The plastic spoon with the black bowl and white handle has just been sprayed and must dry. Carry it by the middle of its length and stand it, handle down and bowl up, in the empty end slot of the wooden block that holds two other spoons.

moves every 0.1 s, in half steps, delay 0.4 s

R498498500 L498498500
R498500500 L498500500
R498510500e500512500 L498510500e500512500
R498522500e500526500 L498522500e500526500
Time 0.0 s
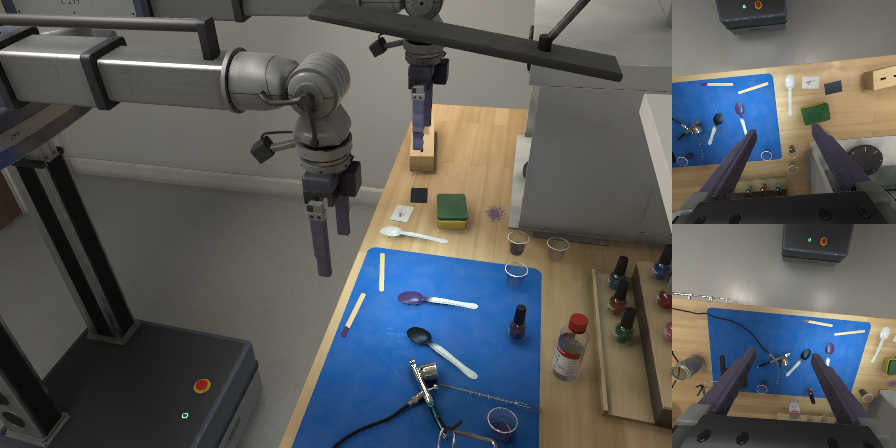C537 R491626399500600500529500596080e467564407 L531626479500600500529500596080e507564486

R498536500e500536500 L500536500e500536500
R500548500e500544500 L500548500e500544500
R500558500e500548500 L498558500e500548500
R498556500e500546500 L498556500e498546500
R498556500e498546500 L498556500e500546500
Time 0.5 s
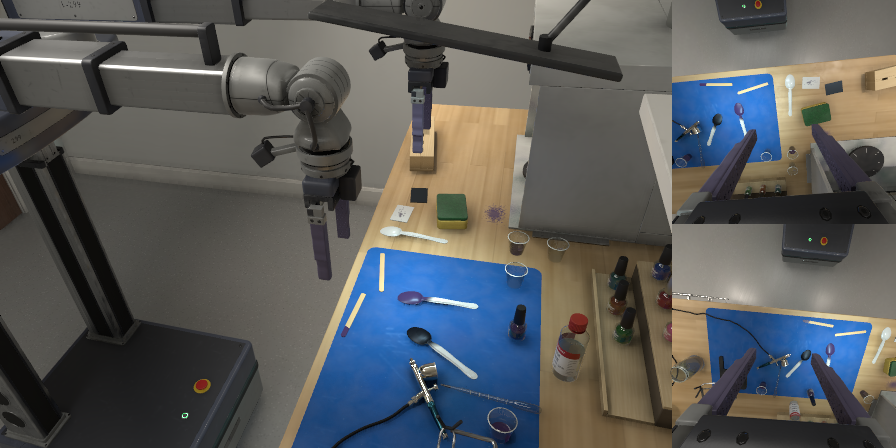C537 R491629399500600500529500596080e467566407 L531629479500600500529500596080e507566486

R498558500e500546500 L498558500e500546500
R498558500e500546500 L498558500e500546500
R498556500e500546500 L498556500e500546500
R498556500e500546500 L498556500e500546500
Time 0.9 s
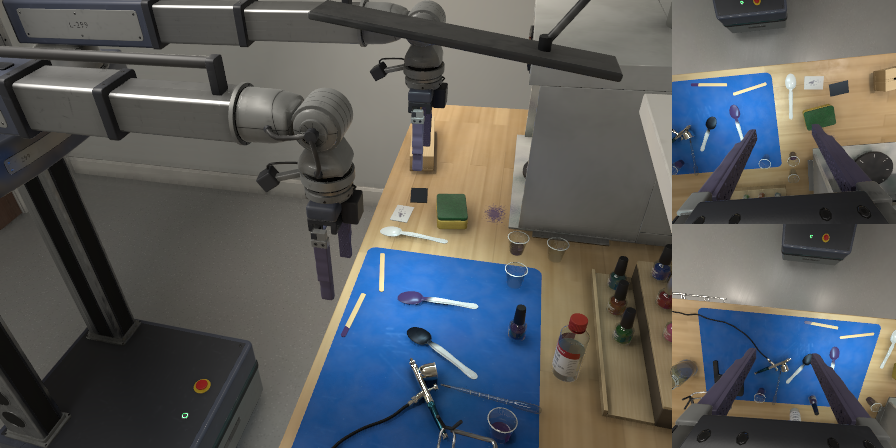C537 R491638399500600500529500596080e467576407 L531638479500600500529500596080e507576486

R500556500e500546500 L498556500e500546500
R498556502e500546500 L500556502e500546500
R498556502e500546500 L500556502e500546500
R498558500e500546500 L498558500e500546500
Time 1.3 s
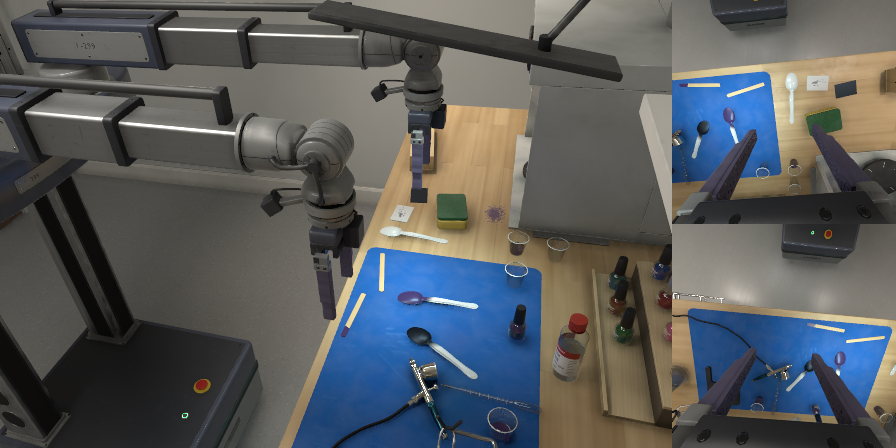C537 R491649399500600500529500596080e467586407 L531649479500600500529500596080e507586486

R500554500e500546500 L498554500e498546500
R500548500e500546500 L498548500e500546500
R498536500e500538500 L498536500e500538500
R498518500e498522500 L498518500e500522500
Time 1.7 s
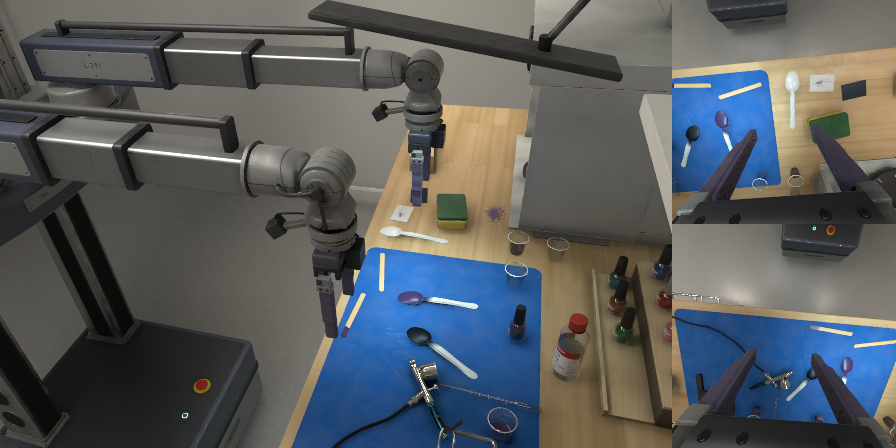C537 R491659399500600500529500596080e467596407 L531659479500600500529500596080e507596486

hold
hold
R474496502 L500496472497506496460
R448498501500502500500 L502498441495512491460
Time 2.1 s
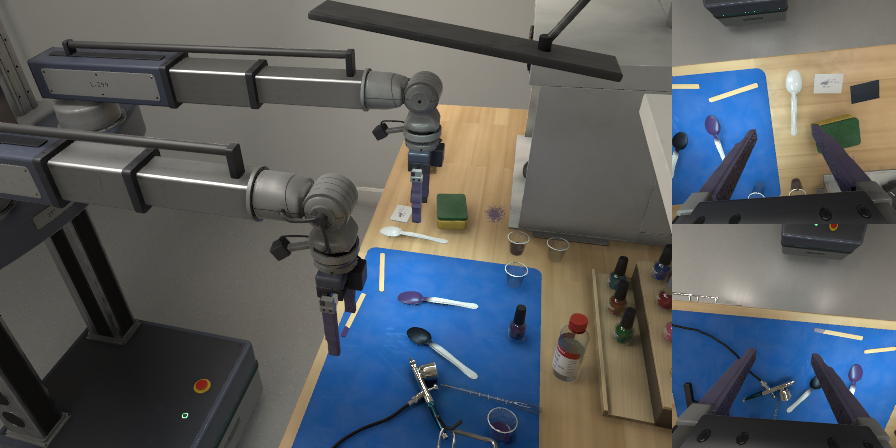C537 R491668399500600500529500596080e467605407 L531668479500600500529500596080e507605486

R420498503500504500500 L501496409492520487460
R406498505500506500500 L501494393490524483500
R398496509 L502492385489524481500
R398498509500504500500 L501490383489524481460
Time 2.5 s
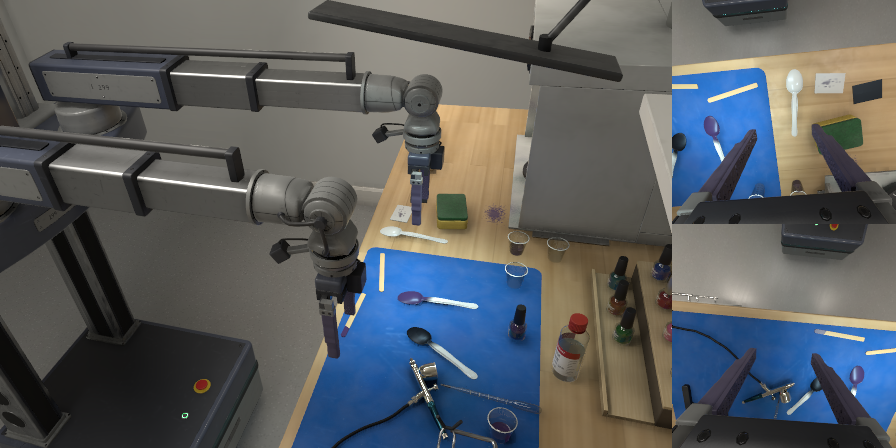C537 R490669399500600500529500596080e466606407 L531669477501600499530500595080e507606485

R398498511500504500500 L501490383488524484467
R398498511500506500500 L501488383488526484500
R399498514500506500500 L502486385487526482500
R399498516 L501484383487526482500
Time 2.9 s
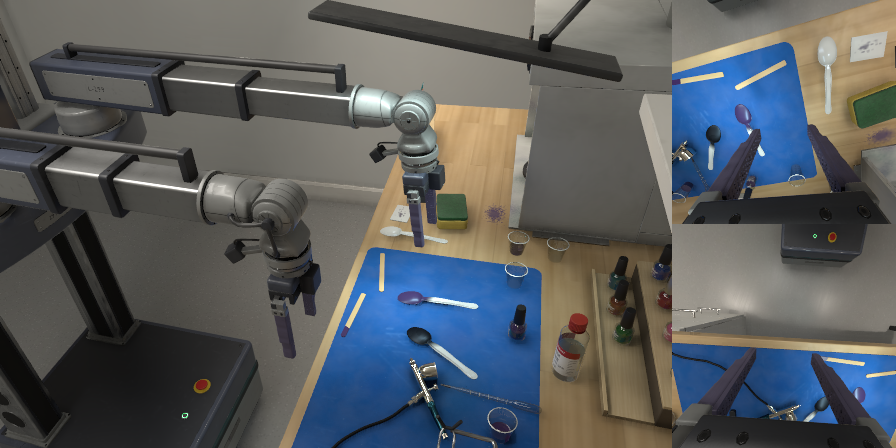C537 R471669401500600500532500595080e448606409 L531668456511599492544502590063e501606471

R399498516500504500500 L501482383490524483500
R404498518500504500500 L502482387490524483500
R421498515500504502500 L501484409490520485500
R445498512 L501488437493514491500
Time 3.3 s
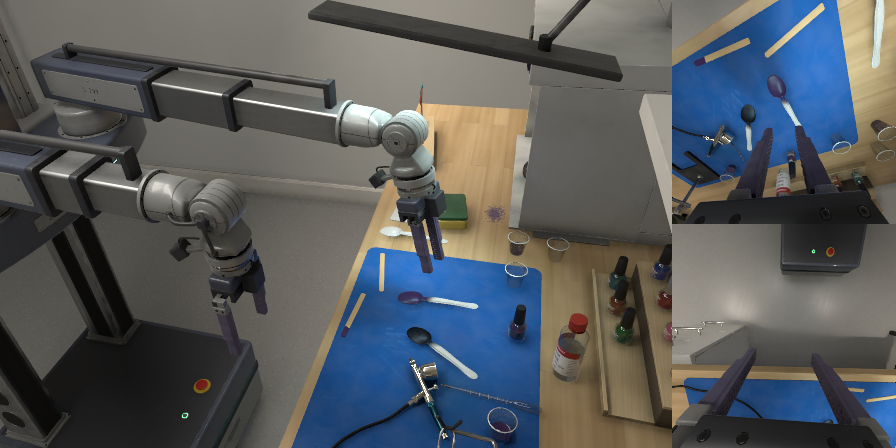C537 R450669403501600500535500594080e427606412 L532666432520596481560503580030e497606455

R473498506 L499492468
R490498503 L501496490498502498500
hold
hold
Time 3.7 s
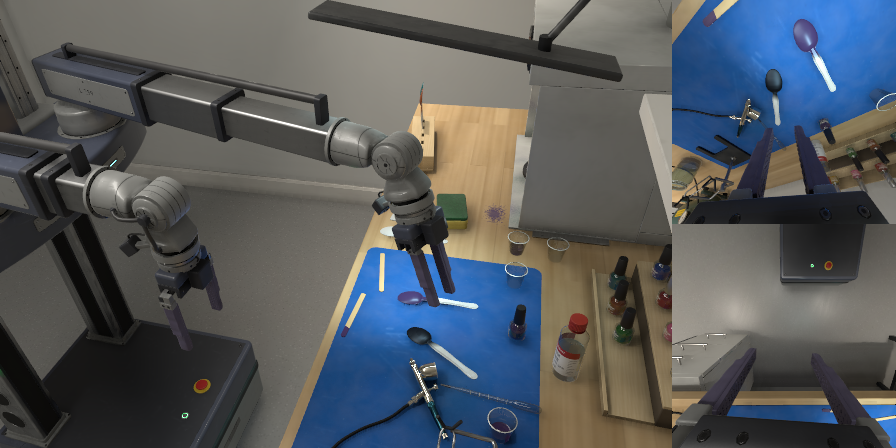C537 R431668407501600500538499593080e408606417 L532663409527592471573500569030e494606441

hold
hold
hold
hold
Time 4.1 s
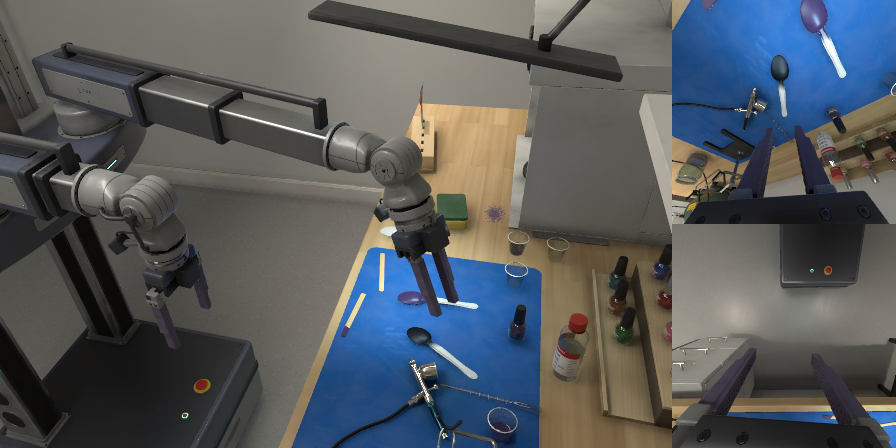C537 R428668407500600500538500593080e405606417 L532663405528591468575500566030e494606439

hold
R498500502
R498508502e498510502 L498506500e498510500
R500520500e498522502 L498520500e498522498
R500536500e500536500 L500536500e500536498
R500550500e498544500 L500550500e503544495
R498560502e498548502 L500560502e505548493
R500558502e498546502 L498556502e503546495
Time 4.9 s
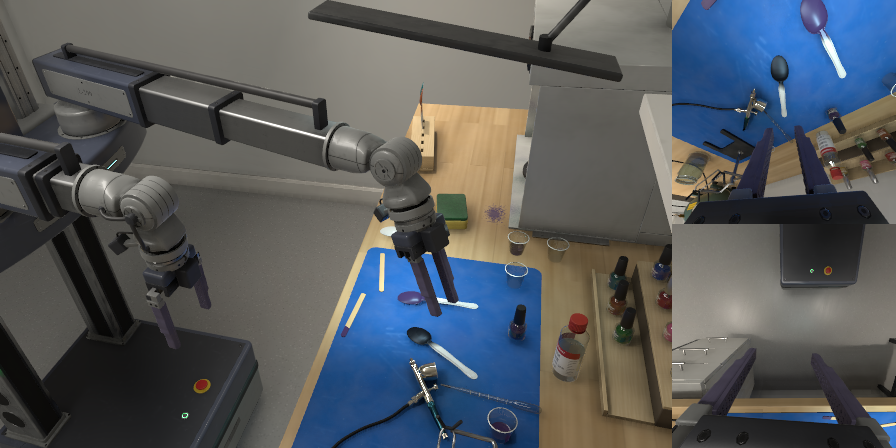C537 R428669408500600500538500593080e405606418 L532663405528591468575500566030e494606439

R500556500e498546500 L500554500e500546498
R500558500e498546500 L500554500e500546498
R498558500e498546500 L500552500497500496500e500546498
R498556502e498546502 L498552502e498546500
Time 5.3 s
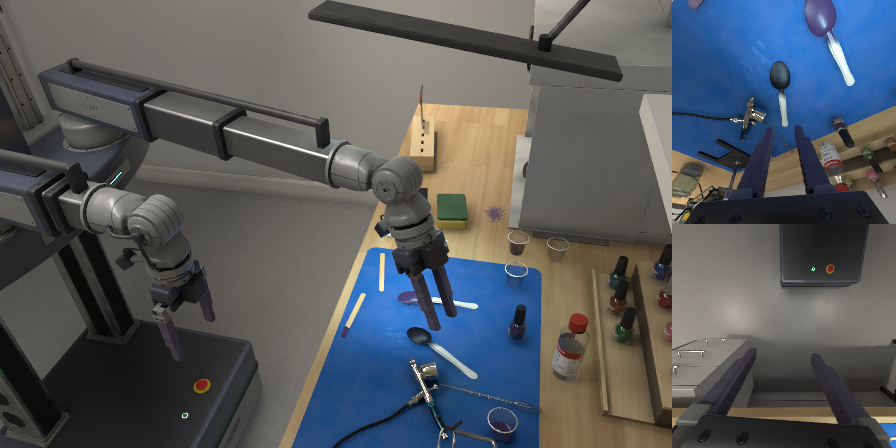C537 R428678408500600500538500593080e405615418 L532672405527591469575500566030e494615438

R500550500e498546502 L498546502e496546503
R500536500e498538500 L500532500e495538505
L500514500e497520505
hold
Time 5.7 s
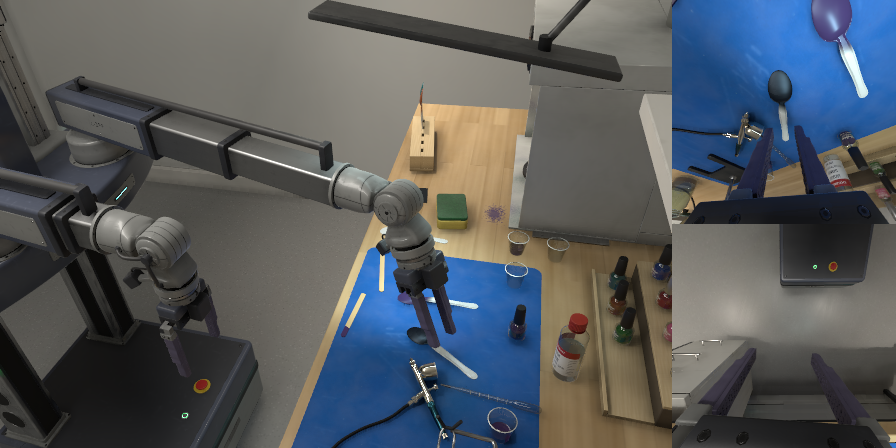C537 R428688408500600500538500593080e405625418 L532682405527591469575500566030e494625438

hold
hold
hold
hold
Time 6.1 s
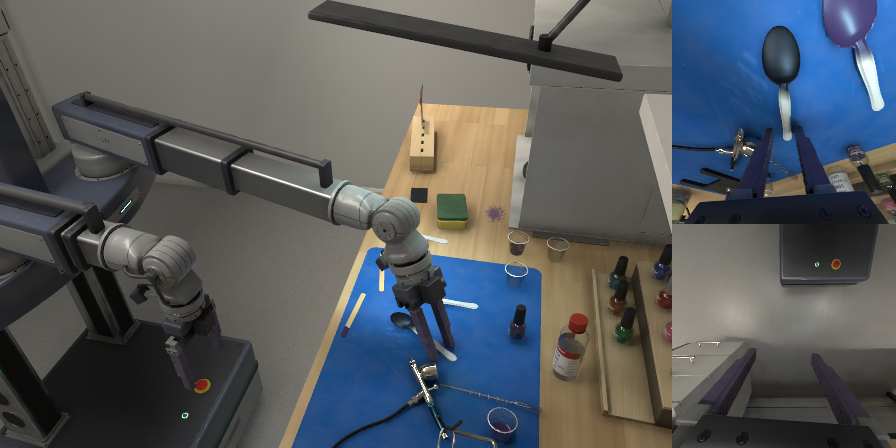C537 R428695407500600500538500593080e405633417 L532690405528591468575500566030e493633439

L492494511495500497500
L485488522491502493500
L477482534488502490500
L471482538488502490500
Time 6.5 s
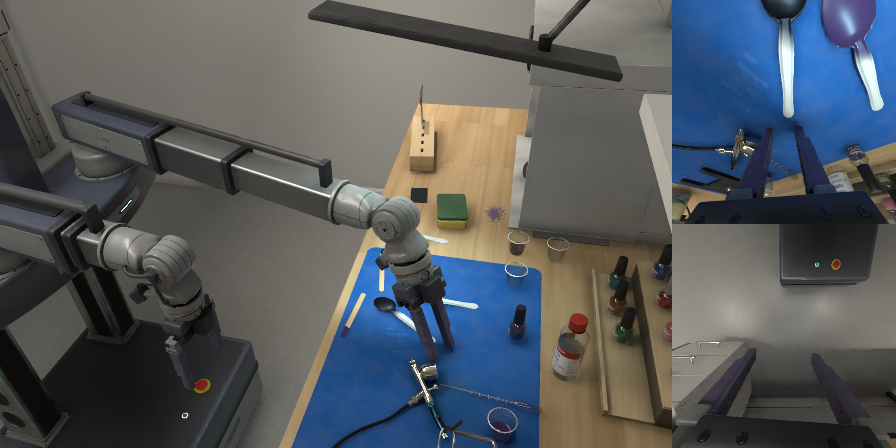C537 R428695407500600500538500593080e405632417 L532689405528591468575500566030e493632439

L466486543491502493500
L466494545
L466506547505502503500
L468514547511502508500
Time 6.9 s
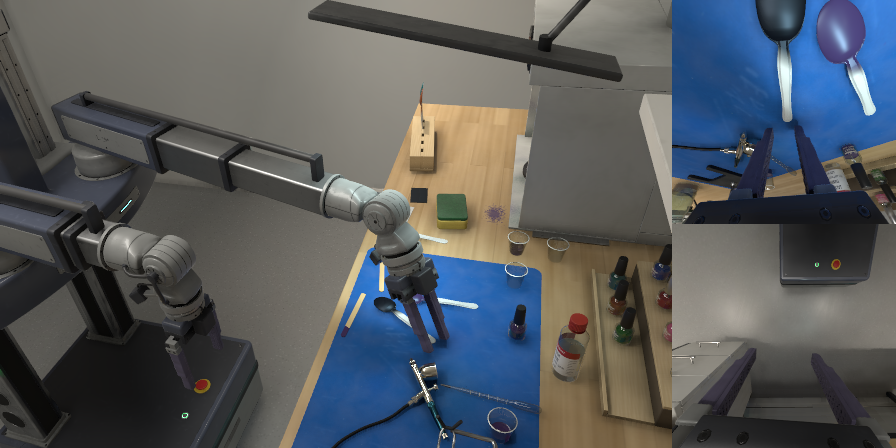C537 R428695407500600500538500593080e405632417 L529687409531588464575500566030e489632445

L473516538514502510500
L482512527511500508500
L490508514
hold
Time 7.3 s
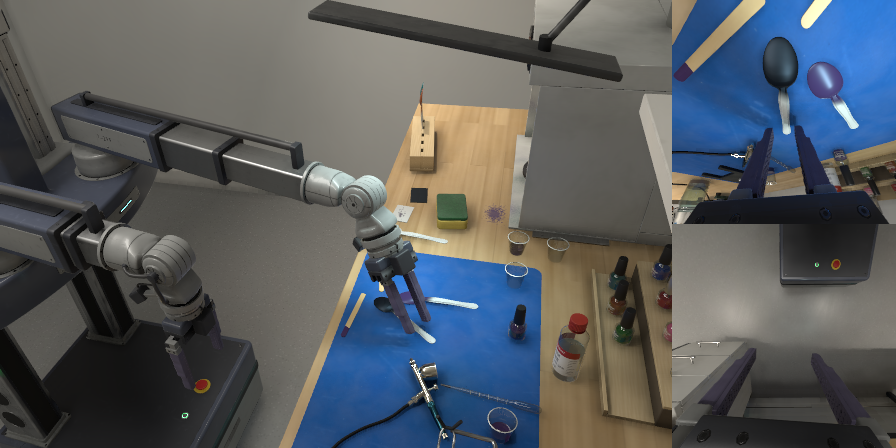C537 R428695407500600500538500593080e405632417 L522686418533586461576500565030e481632455

L498500502
hold
hold
L498498502
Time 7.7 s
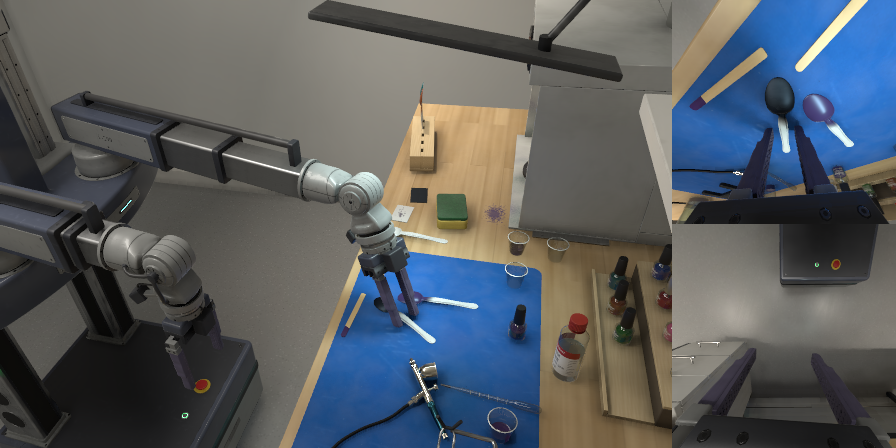C537 R428695407500600500538500593080e405632417 L519689424528590468576500564030e480632457

L496498503500500500497
L496500503
hold
L498498502500500500497
hold
L500498502500500500497
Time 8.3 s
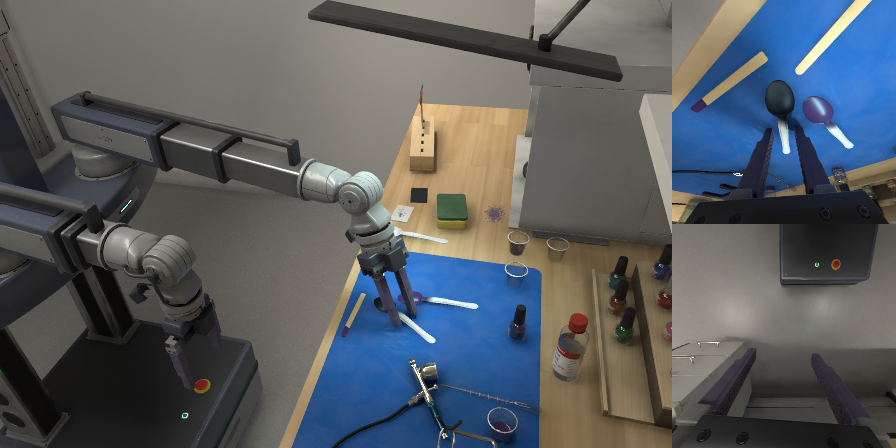C537 R428695408500600500538500593080e405632417 L518689425527591468576500564030e479632458

hold
L500498500500500500497
hold
L498498500500500500497
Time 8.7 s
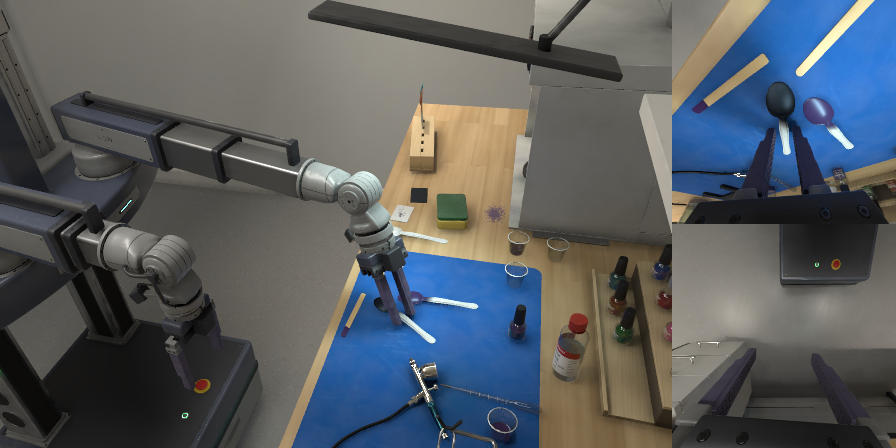C537 R428695407500600500538500593080e405632417 L518689425527591468576500564024e479632458

hold
L500498500500500500497
hold
hold
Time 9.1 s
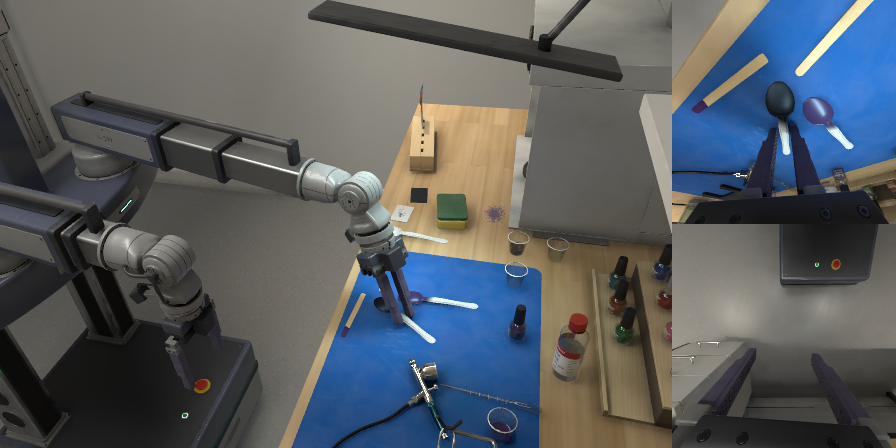C537 R428695407500600500538500593080e405632417 L518689425527591468576500564018e479632458

hold
hold
hold
hold
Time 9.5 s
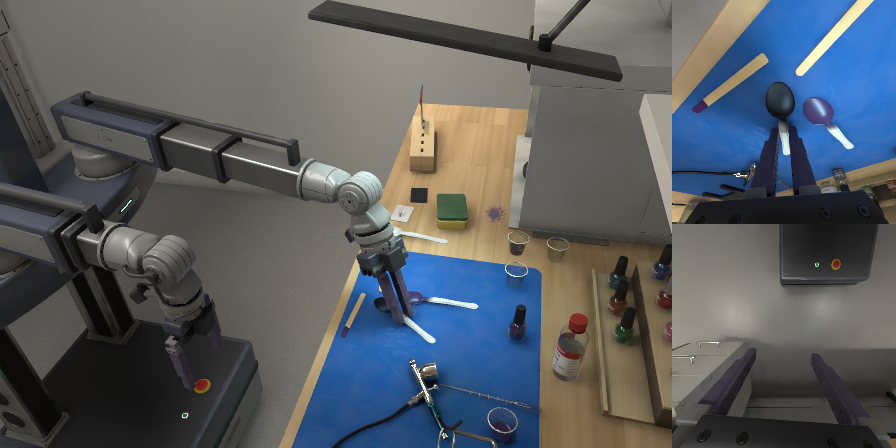C537 R428695407500600500538500593080e405632417 L518689425527591468576500564013e479632457

L498498502
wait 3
R500494502 L500494500
R500480502e498482502 L500480500e502482502
R500464500e498466502 L500462500e500466502
R498452500e498456500 L500450500e499456504
R498450500e498454500 L500448502e500454502
R498456500e498458500 L498456502e500458502
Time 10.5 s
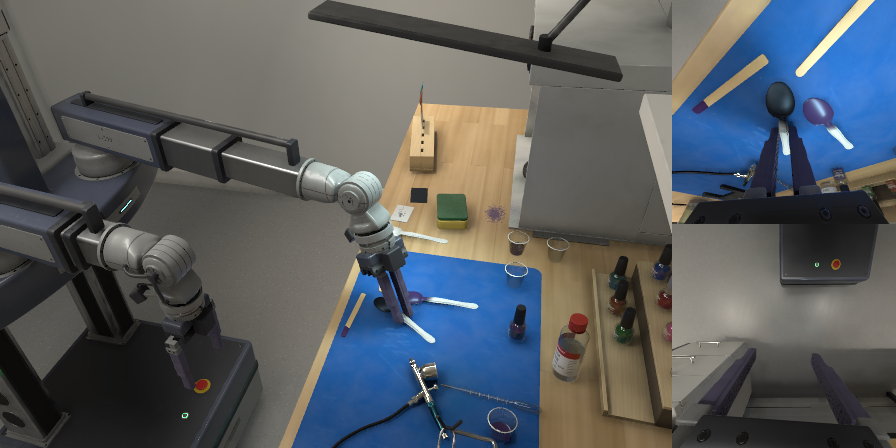C537 R428695408500600500538500593080e405632418 L518689425527591468576500564013e479632458

R500474500e498476500 L498474500e500476502
hold
hold
hold
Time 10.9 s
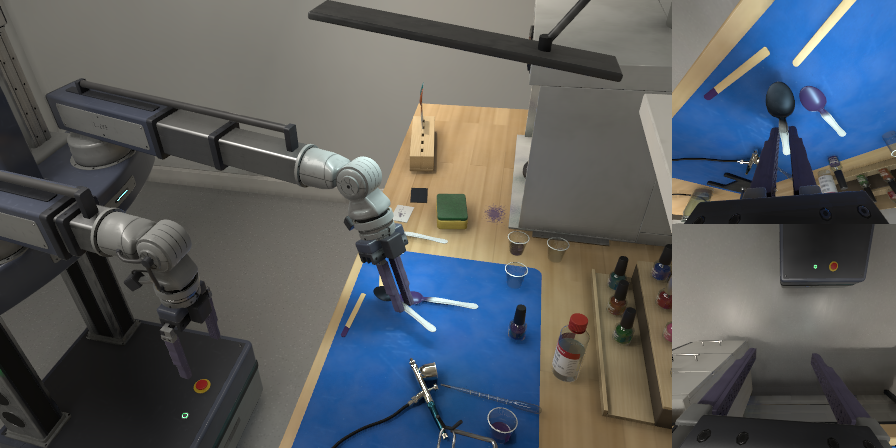C537 R428687408500600500538500593080e405624418 L518681425527591468576500564013e479624458

hold
L500496502491476509500
L500496502482448519500
L500498500476422528500
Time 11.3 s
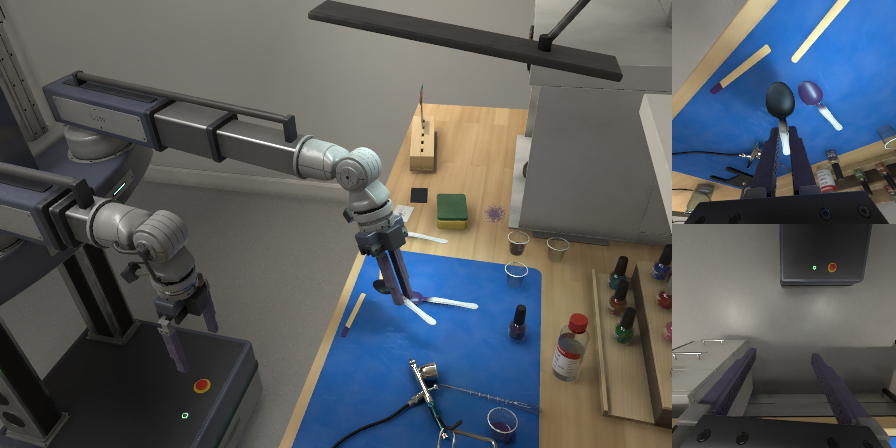C537 R428683407500600500538500593080e405621417 L518678425527591468576500564013e479621458

L500498500472406532500
L500498500469398537500
L498498500469396537500
L498498500469396537500
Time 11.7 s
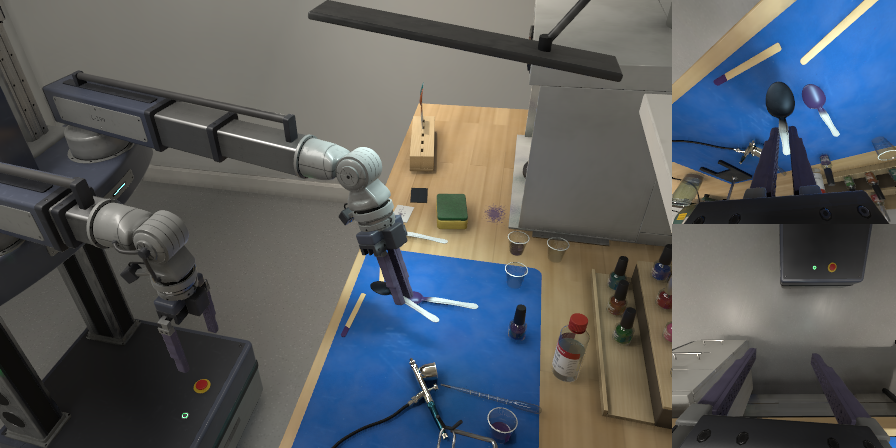C537 R428684408500600500538500593080e405621417 L518678425527590467564508576013e479621458

L500498500469398535500
L500498502474414530500
L501496506479432523500
L509494521482454515500
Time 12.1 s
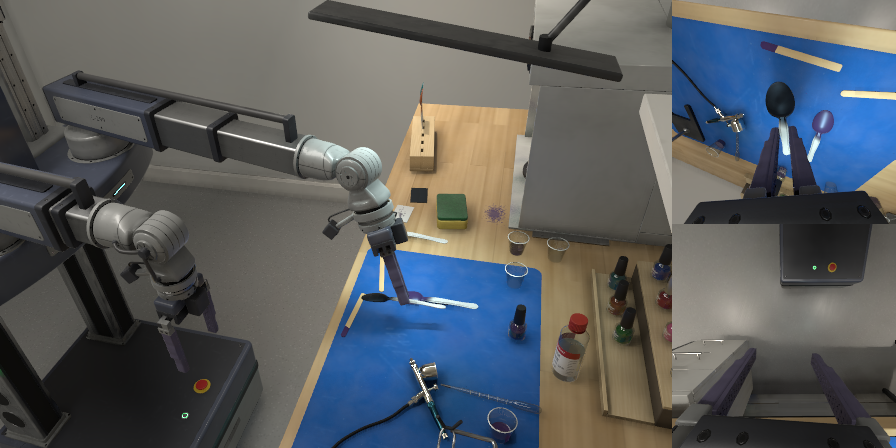C537 R428684408500600500538500593080e405621417 L518678425527591468496535594013e479621458

L518490540483470507500
L527484561482474501500
L531480574480472499500
L532478580478470499500
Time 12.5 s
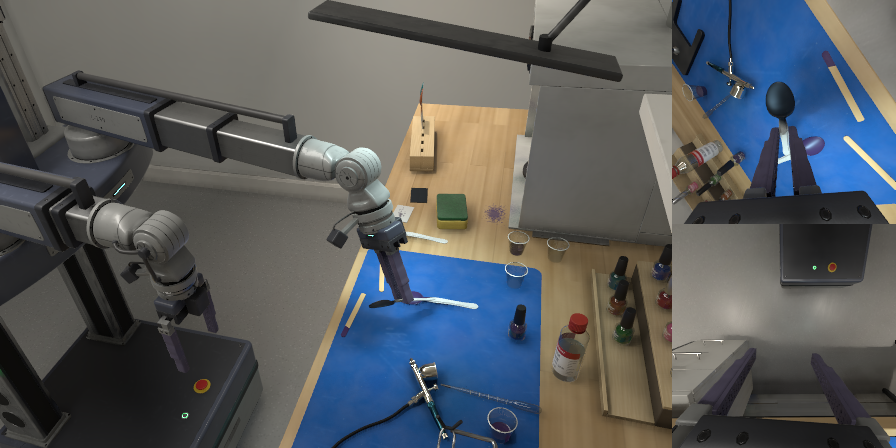C537 R428684408500600500538500593080e405621417 L518678425528591468436542564013e479621458

L532478580478470499500
L532476582478470499500
L530476583478470499500
L526476581478470499500
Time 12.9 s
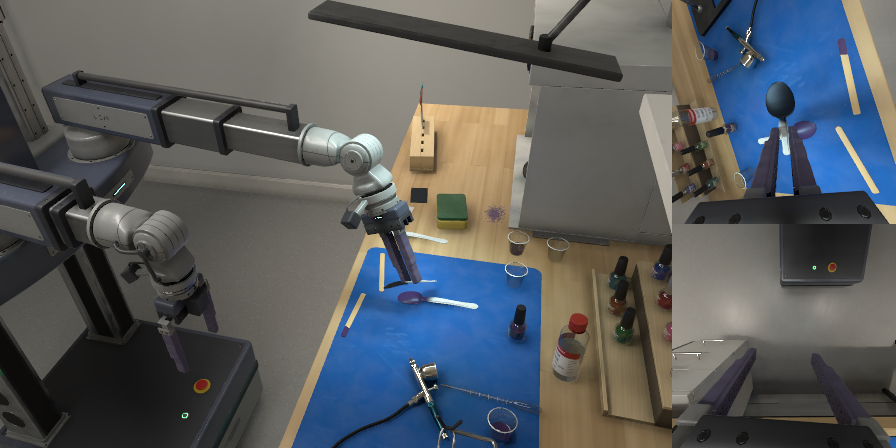C537 R428684408500600500538500593080e405621417 L523675436533587462423548543013e480621471

L524476581478470499500
L524476581476470499500
L522476584476470499500
L520476584478468499500
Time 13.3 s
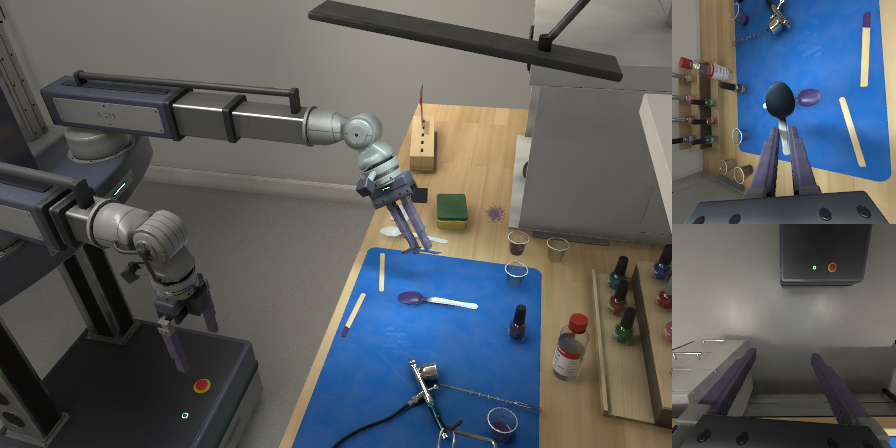C537 R428683408500600500538500593080e405621417 L530671453542580457417553517013e480621488

L518476584478468499500
L518474584478468499500
L516476585476470499500
L512476585478470499500
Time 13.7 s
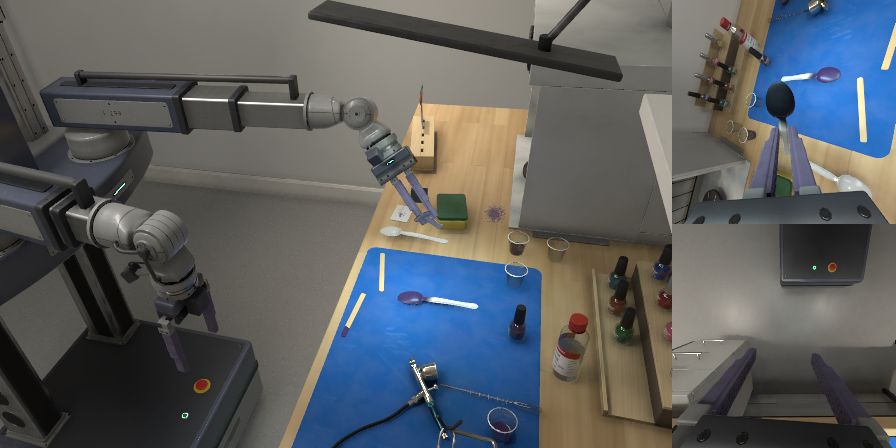C537 R428683408500600500538500593080e405621417 L535666470551572454416553489013e479621504

L513476587478470499500
L510476585478470499500
L510478585478468499500
L506478586478468499500
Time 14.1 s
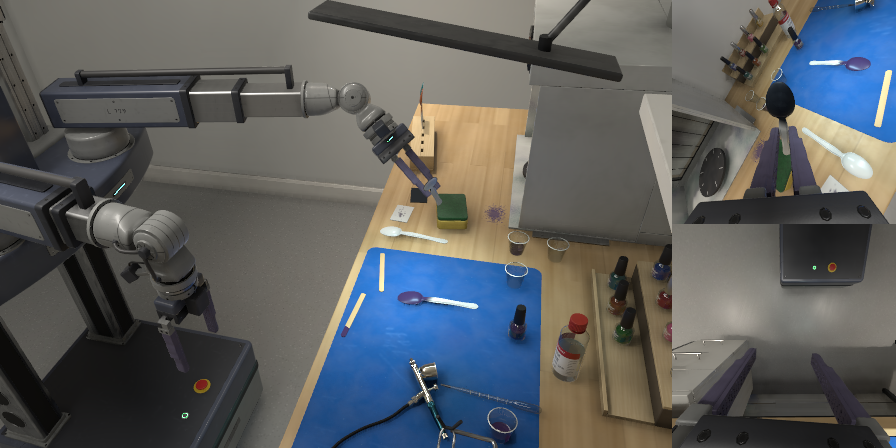C537 R428683408500600500538500593080e405621417 L539662488561565455421549463013e476621518

L507478588476468499500
L505480588476470499500
L502482587478470499500
L501482589478470499500
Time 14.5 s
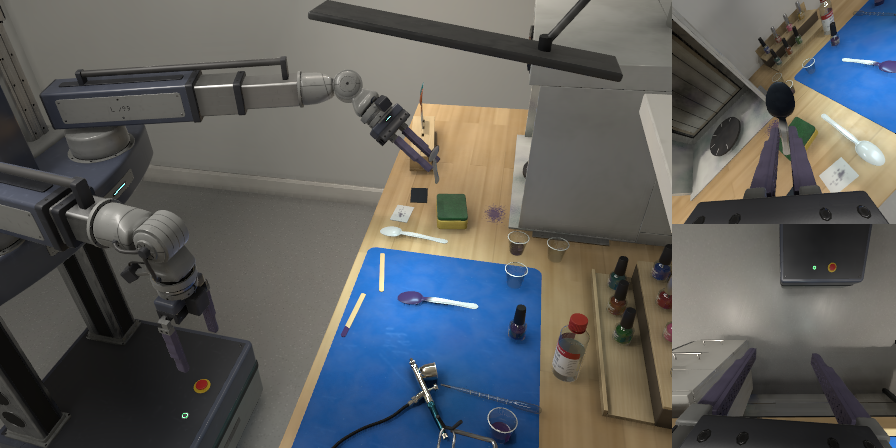C537 R428683408500600500538500593080e405621417 L541657506571558460432541439013e472621531

L501484589478468499500
L499486589478468501500
L497486589478468499500
L495486590478470499500
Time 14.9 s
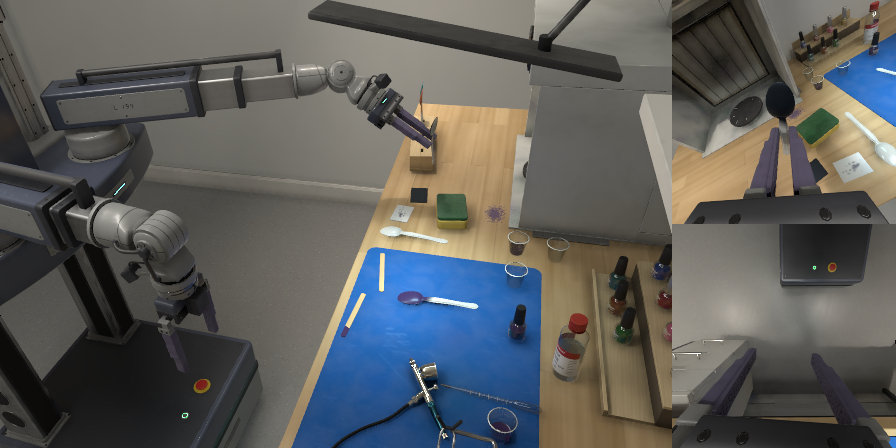C537 R428683408500600500538500593080e405621417 L543653524579552467448528419013e468621542

L492488588478470499500
L494492570484476500500
L495494549488482500500
R500498500500502500500 L497496525
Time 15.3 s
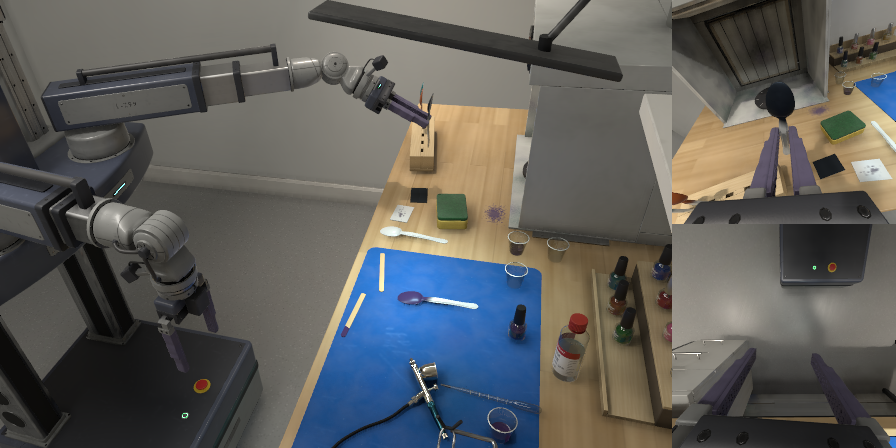C537 R428683408500600500538500593080e405621417 L543651543585547477467513406013e465621552

hold
hold
hold
hold
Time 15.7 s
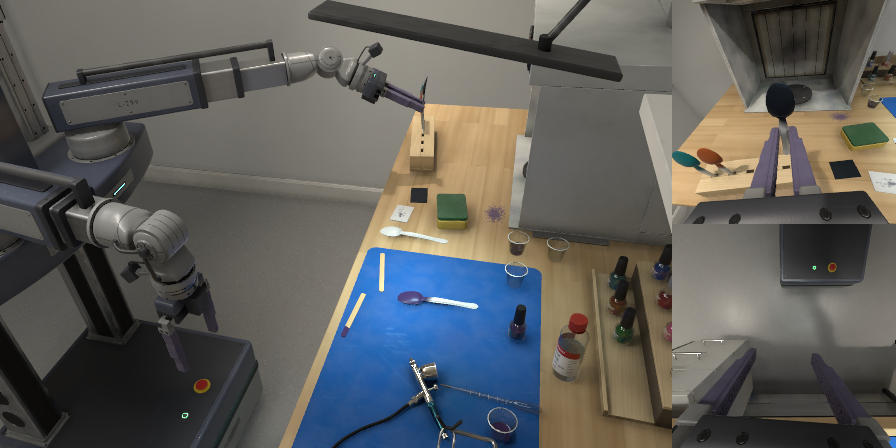C537 R428683408500600500538500593080e405621417 L542649558588545486484501401013e462621560

hold
hold
L500498498
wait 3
R500502500 L500502500
R500514500e498516500 L500514500e500516500
R500532500e498532500 L498532500e500532500
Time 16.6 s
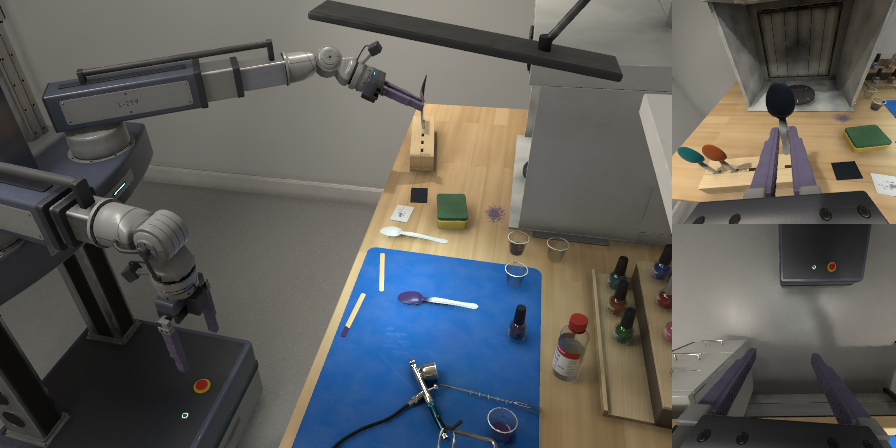C537 R428683408500600500539500592080e405621418 L542649558588545487485500401013e462621560

R500548498e498544500 L498546498e500544498
R500558498e498548500 L500556498e504548499
R498558500e498548500 L500556498e504548499
R498556500e498546502 L500552500e502546500
R500558500e498546502 L500552500e502546500
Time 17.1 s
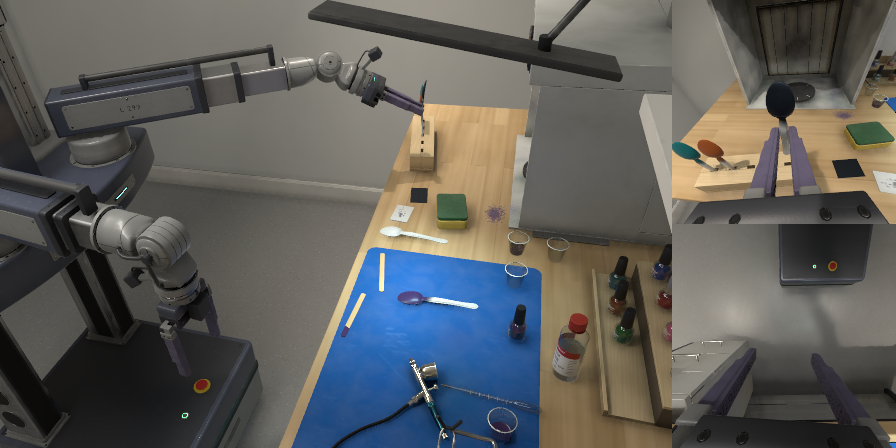C537 R428688408500600500539500592080e405624418 L541654559588545487485500401013e462624560

R500554500e500546500 L500548500e500546500
R500544500e498546500 L500536500e496546501
L498518500
hold
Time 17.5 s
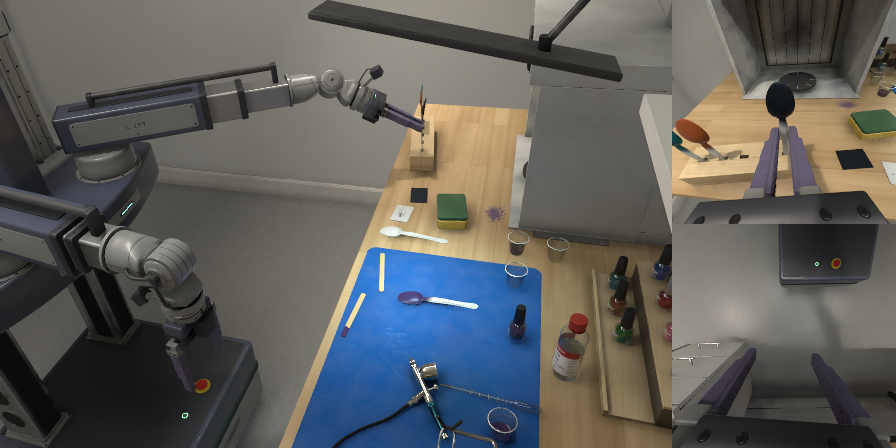C537 R428698408500600500539500592080e405634418 L541665558588546487485500401013e462634560

hold
hold
R500500500
L500498500500500500527
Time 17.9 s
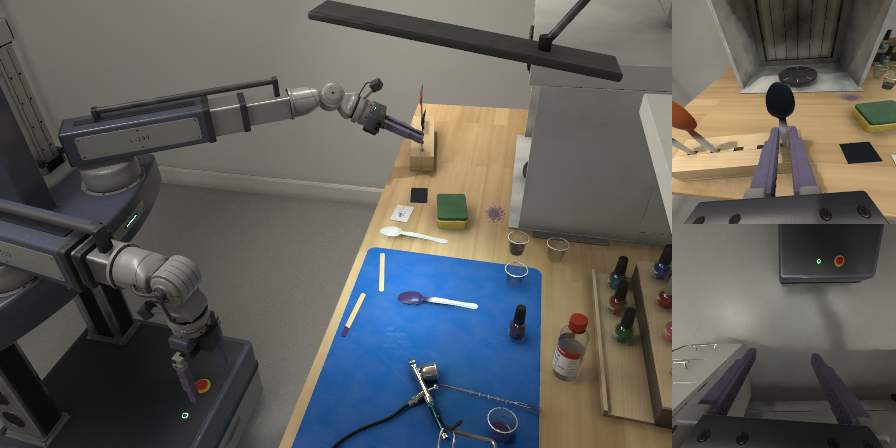C537 R428705408500600500539500592080e405643418 L541671558588545487485500401013e462643560

hold
L500498498
hold
hold
L500498500
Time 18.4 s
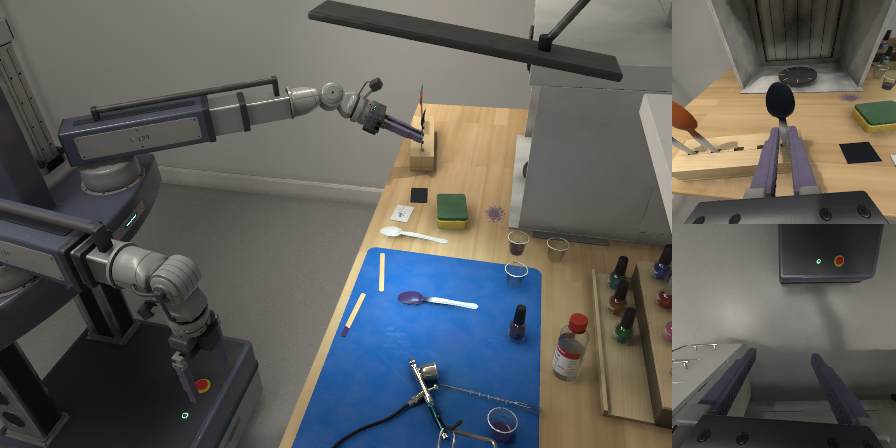C537 R428705408500600500539500592080e405642418 L541671558588545487485500401013e462642560

hold
hold
L498498500
L480498503
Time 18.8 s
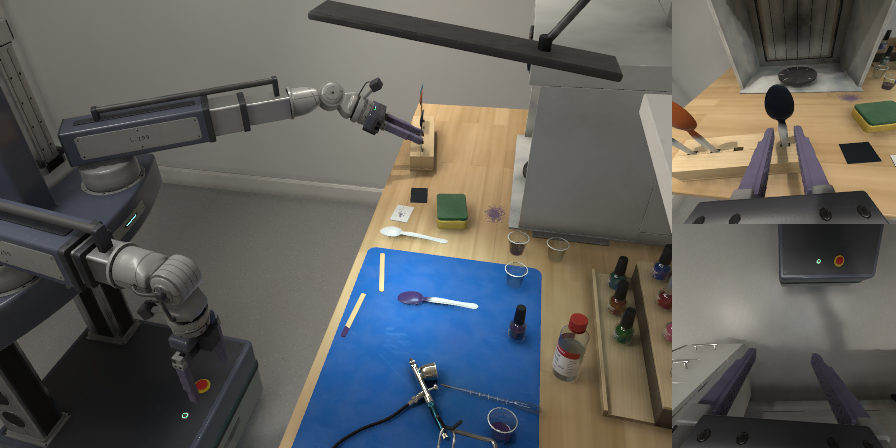C537 R428705408500600500539500592080e405642418 L541671558588545487485500401032e462642560

L458498506
L436498507
L423498509
L415498512
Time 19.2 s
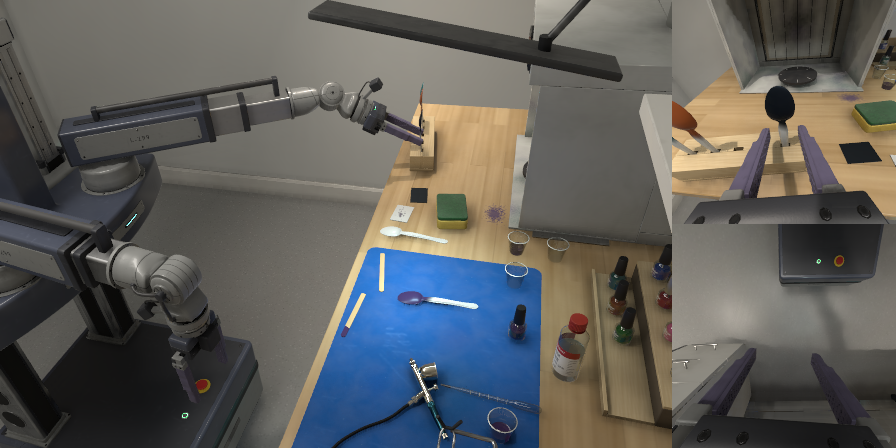C537 R428705408500600500539500592080e405642418 L541671558588545487485500401040e462642560

L415498512
L431498510
L452498505
L476498503
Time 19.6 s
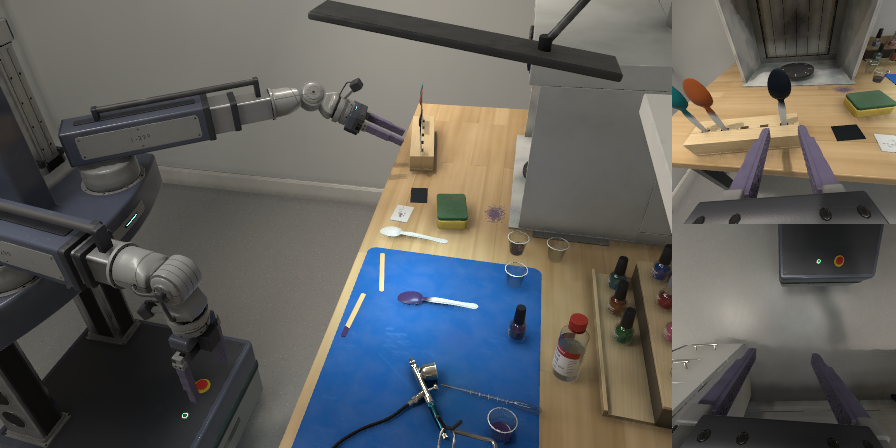C537 R428705408500600500539500592080e405642418 L527671560588545487485500401040e451642561

hold
hold
hold
hold
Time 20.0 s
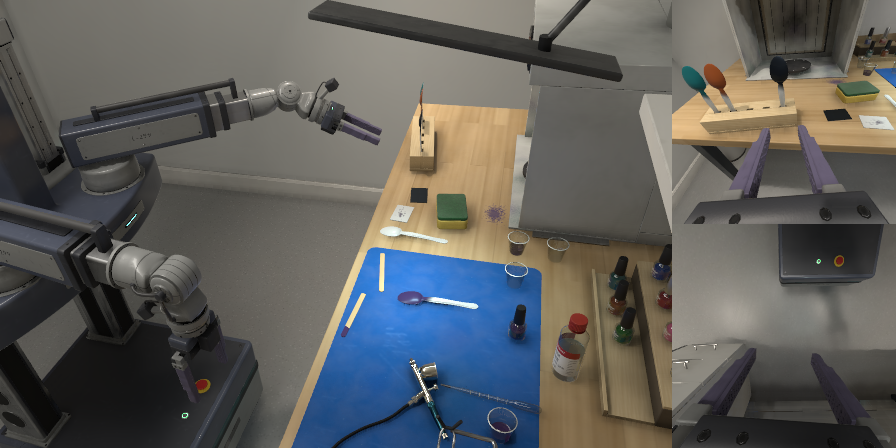C537 R428705408500600500539500592080e405642418 L515671562588545487485500401040e436642562

hold
hold
hold
hold
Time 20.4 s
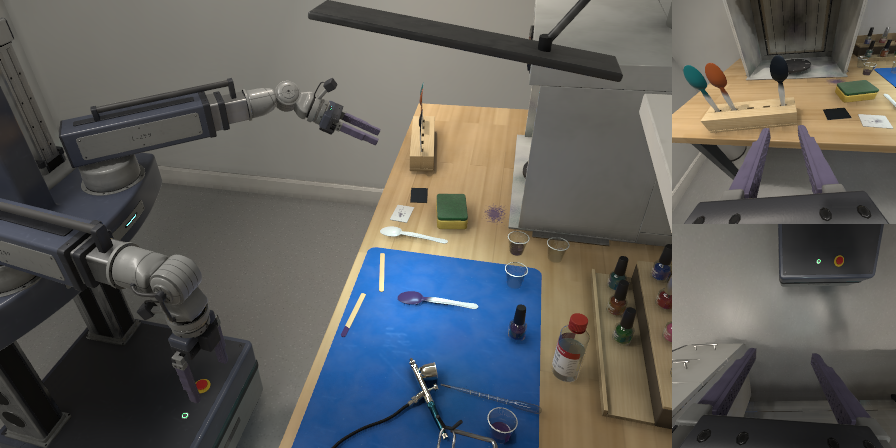C537 R428705408500600500539500592080e405642418 L514671562588545487485500401040e436642562

hold
hold
hold
hold
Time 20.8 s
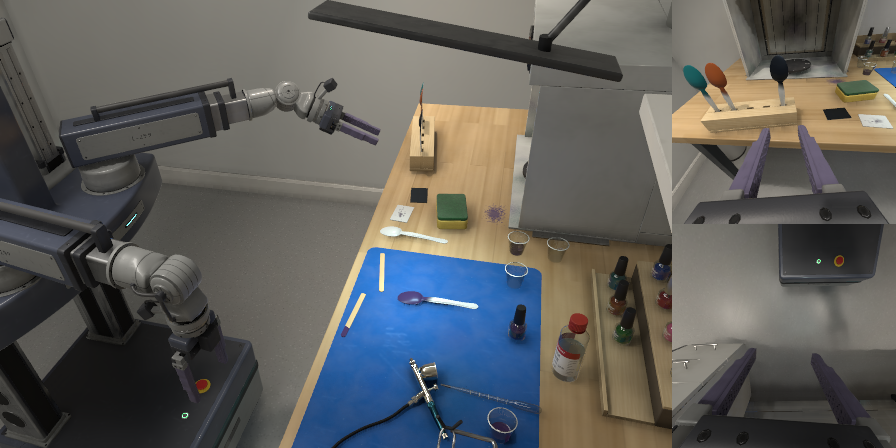C537 R428705408500600500539500592080e405642418 L514671562588545487485500401040e436642562

done
